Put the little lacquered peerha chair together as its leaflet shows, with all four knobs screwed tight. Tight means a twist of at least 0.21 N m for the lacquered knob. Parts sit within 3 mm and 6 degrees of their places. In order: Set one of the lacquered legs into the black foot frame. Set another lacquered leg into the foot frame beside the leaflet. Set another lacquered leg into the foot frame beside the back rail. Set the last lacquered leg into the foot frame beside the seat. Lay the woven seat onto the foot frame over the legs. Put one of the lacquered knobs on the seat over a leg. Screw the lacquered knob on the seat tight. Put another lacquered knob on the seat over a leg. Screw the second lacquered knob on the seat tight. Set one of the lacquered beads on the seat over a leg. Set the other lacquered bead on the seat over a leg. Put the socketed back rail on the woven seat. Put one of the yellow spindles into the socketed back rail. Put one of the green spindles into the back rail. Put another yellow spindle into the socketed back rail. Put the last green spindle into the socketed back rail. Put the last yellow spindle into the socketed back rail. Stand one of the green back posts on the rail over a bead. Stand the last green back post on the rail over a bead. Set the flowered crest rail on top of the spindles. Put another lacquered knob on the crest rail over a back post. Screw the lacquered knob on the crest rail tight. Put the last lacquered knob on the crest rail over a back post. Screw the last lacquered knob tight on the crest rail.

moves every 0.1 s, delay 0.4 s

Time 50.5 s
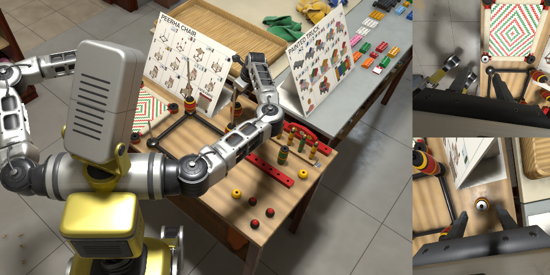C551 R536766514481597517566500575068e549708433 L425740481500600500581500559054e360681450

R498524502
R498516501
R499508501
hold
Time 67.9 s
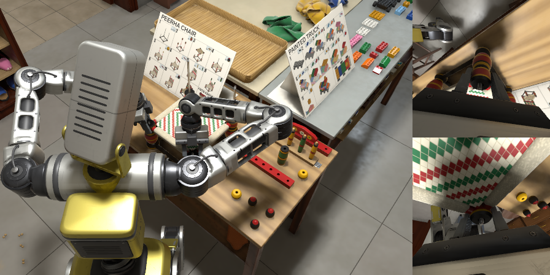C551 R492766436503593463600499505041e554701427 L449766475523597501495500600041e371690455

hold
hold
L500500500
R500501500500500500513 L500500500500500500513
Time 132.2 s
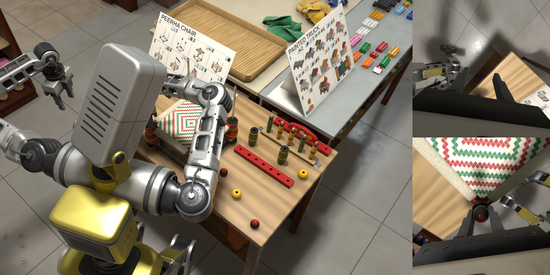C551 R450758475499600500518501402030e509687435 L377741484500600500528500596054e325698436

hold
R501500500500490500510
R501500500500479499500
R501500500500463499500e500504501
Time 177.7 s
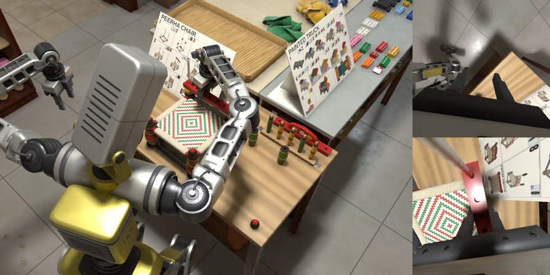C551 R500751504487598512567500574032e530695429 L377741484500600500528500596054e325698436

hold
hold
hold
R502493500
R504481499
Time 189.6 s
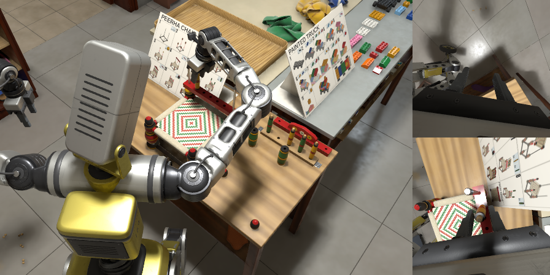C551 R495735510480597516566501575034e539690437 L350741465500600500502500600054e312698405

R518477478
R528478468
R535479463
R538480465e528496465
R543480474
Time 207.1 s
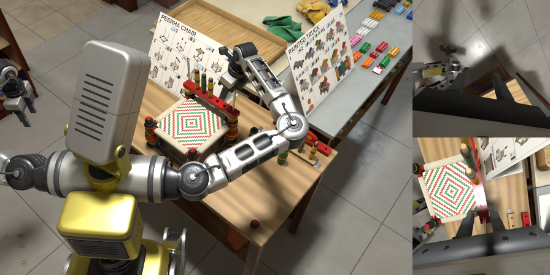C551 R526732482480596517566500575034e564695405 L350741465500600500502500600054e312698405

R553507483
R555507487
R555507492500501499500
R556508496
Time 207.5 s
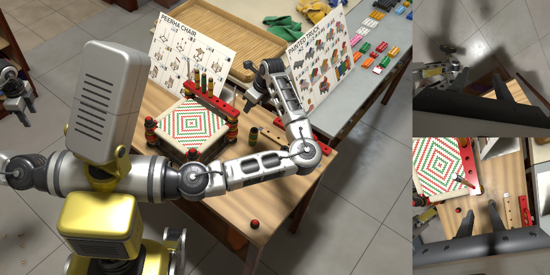C551 R546735469480596517566501575034e568700390 L350741465500600500502500600054e312698405

R556508498
R555512499e497494514
R552518500
R541528501
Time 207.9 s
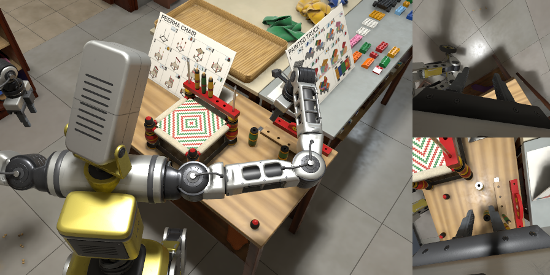C551 R569738464480596517567501575034e569702386 L350741465500600500502500600054e312698405

R524542501
R510543501
R503534501
R500521502
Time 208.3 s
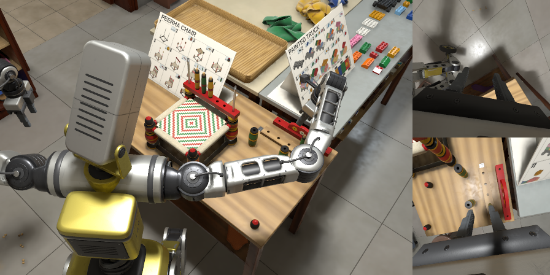C551 R592745464480596517567501575034e568701393 L350741465500600500502500600054e312698405

hold
R499502500
hold
R500500500
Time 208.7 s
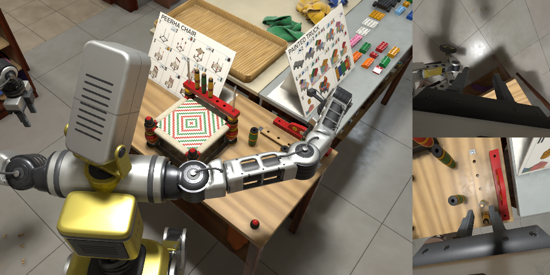C551 R596761464480597517567501574034e568704395 L350741465500600500502500600054e312698405

hold
hold
R499511502
R498523503
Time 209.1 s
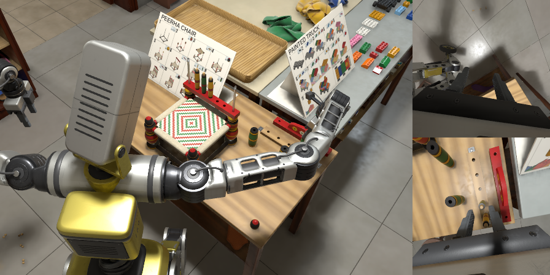C551 R596762464480597517567500574034e568704394 L350741465500600500502500600054e312698405

R497530503
R497530503
R498524502
R499516501
R500507500
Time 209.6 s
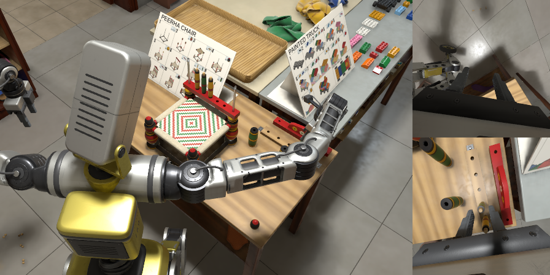C551 R595770465480597517567500574034e567706396 L350741465500600500502500600054e312698405

R500502500
R500500500
hold
R500500500500500500466
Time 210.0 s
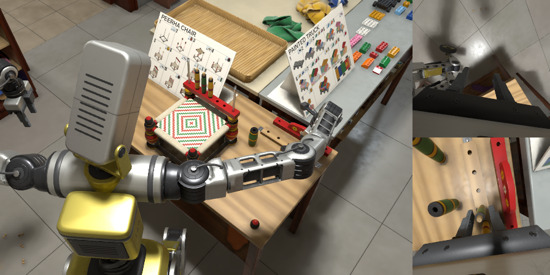C551 R595777466480597517567501574034e567708398 L350741465500600500502500600054e312698405

hold
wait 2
R499498500
R497488501
R494476502
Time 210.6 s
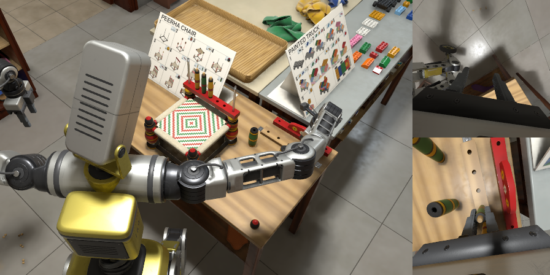C551 R595777466480597517567500574018e567708398 L350741465500600500502500600054e312698405

R483465506
R472459510
R464458513e500488495
R462460516
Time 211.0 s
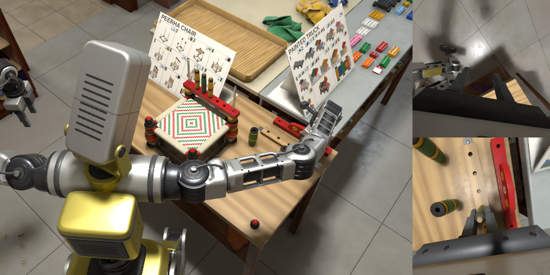C551 R593772466480597517567500574018e567707396 L350741465500600500502500600054e312698405

R461465521
R461470527
R460475533
R460479536
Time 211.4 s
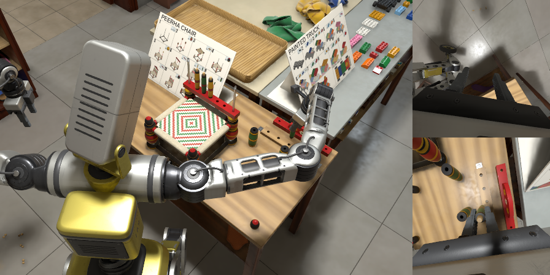C551 R580755471481597517567500574018e568702394 L350740465500600500502500600054e312698405

R459482534e487487532
R456482530e486485529
R452481523
R448482515
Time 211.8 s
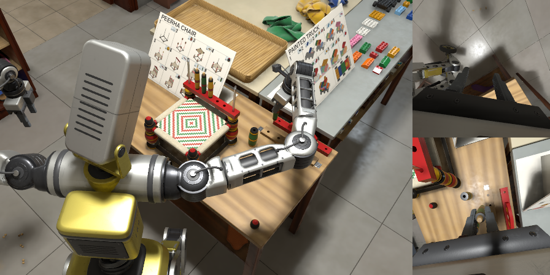C551 R563744485481597517567500574018e565699404 L350741465500600500502500600054e312698405

R447482507
R446482501
R447483496
R450484494e492488509
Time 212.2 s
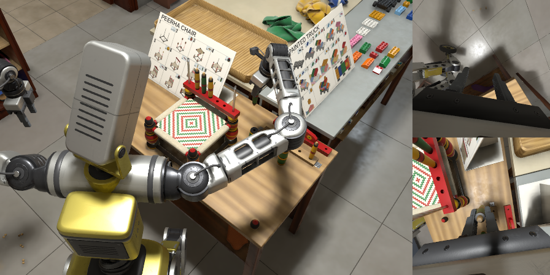C551 R543736495481597517567500574018e559693414 L350741465500600500502500600054e312699405

R461488494
R472492495
R486496497
hold
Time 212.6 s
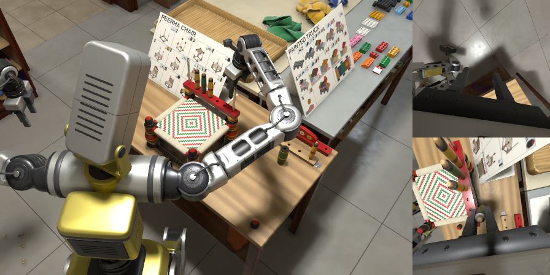C551 R521729494481597517567500574018e556690418 L350741465500600500502500600054e312698405

hold
hold
hold
R501507501
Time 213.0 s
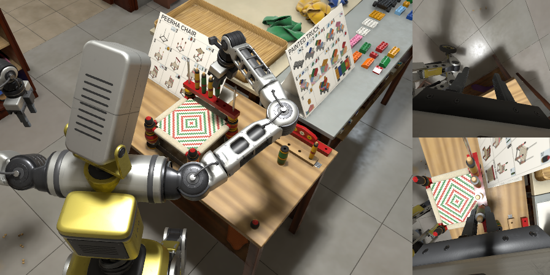C551 R513727492481597517567500574018e555688420 L350741465500600500502500600054e312698405

R501513501
R500514500501500500500
R500511500
R500509500
R501507500
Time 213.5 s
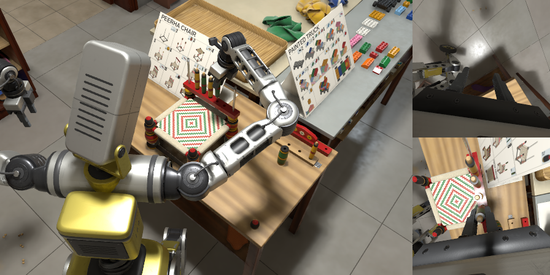C551 R513729493481597517567500574018e555689420 L350741465500600500502500600054e312698405

R500507500
R500507500
hold
hold
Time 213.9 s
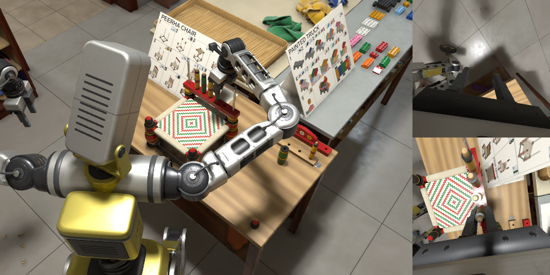C551 R513733493480596518567500574018e556691419 L350741465500600500502500600054e312698405

R500502500500500500516
hold
hold
hold
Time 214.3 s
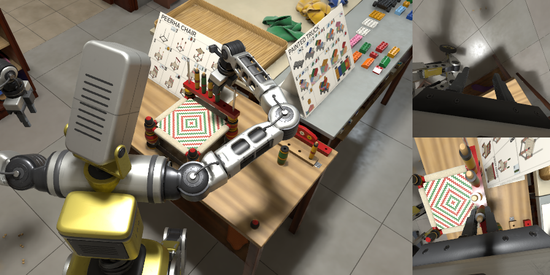C551 R513735493480596518567500574018e556691419 L350741465500600500502500600054e312698405

R500498499
R505492496
R511486490499500500500
R523492480498500499500
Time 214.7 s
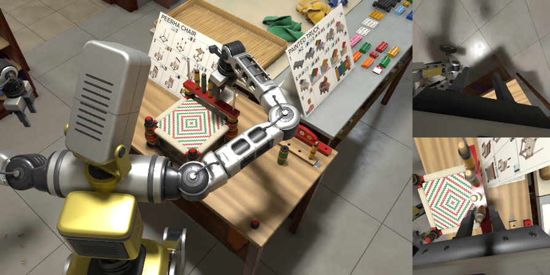C551 R513735493480596518567500574034e556692419 L350741465500600500502500600054e312698405

R534503471498500497500e516502471
R540510466497500497500
R541511465497500497500
R541512467497499497500
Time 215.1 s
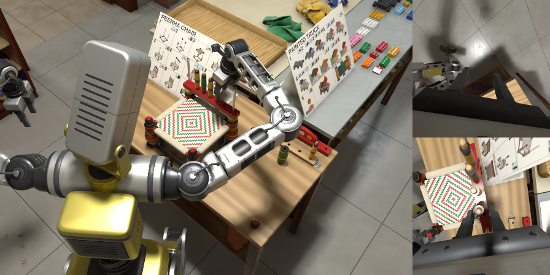C551 R518732488481597517567500574034e559691415 L350741465500600500502500600054e312698405

R542513468497499497500
R544513471497500497500
R546513474497500497500
R548513479497500497500
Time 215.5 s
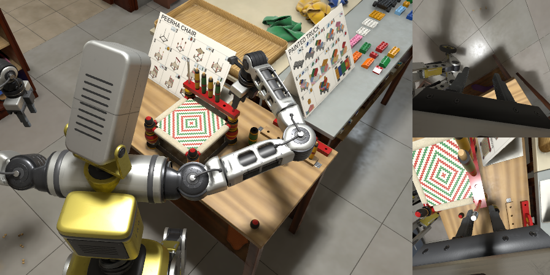C551 R535736474485598513566500575034e566696399 L350741465500600500502500600054e312698405

R550513482497500497500
R551513487497500497500
R552513490497500497500
R552512494497500497500
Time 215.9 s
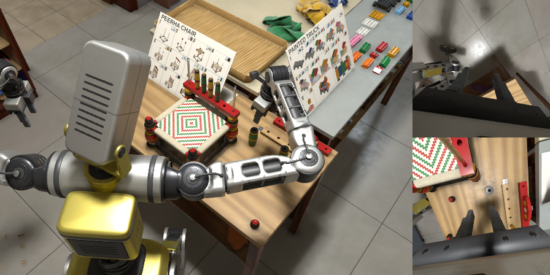C551 R555742463489599509566500575034e569701387 L350741465500600500502500600054e312698405

R553512497497500496500
R553513499497500496500
R552515500498500496500e497494520
R547519500498500496500
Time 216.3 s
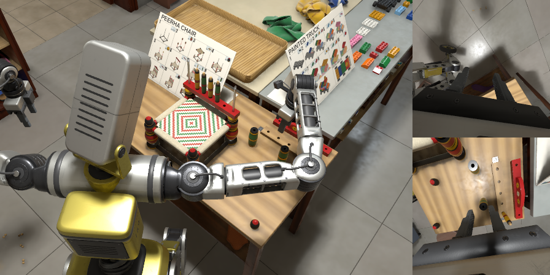C551 R577747458492600505566501575034e569703385 L350741465500600500502500600054e312698405

R539522501498500496500
R523525501
R508522501
R501513501500501499500
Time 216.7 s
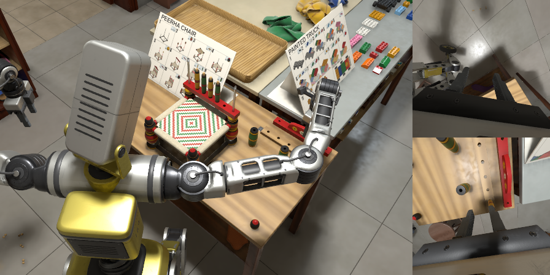C551 R599754457497600501566501575034e568701392 L350741465500600500502500600054e312698405

hold
R500500501500500499500
hold
hold
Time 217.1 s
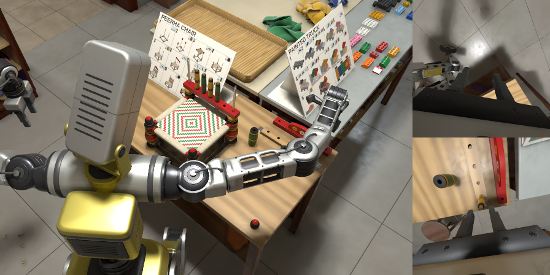C551 R605762457499600499566501575034e567703396 L350741465500600500502500600054e312698405

R500511500
R499522500
R500529500
R500528501501500500500
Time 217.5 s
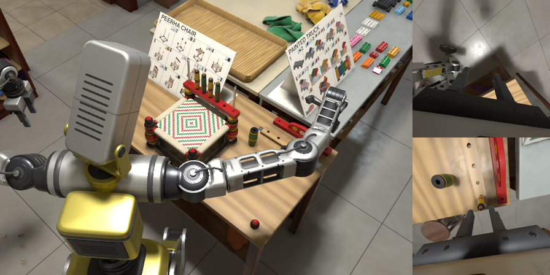C551 R605762457500600499566501575034e567703396 L350741465500600500502500600054e312698405

R500522500
R499515500
R500507500
R500502500
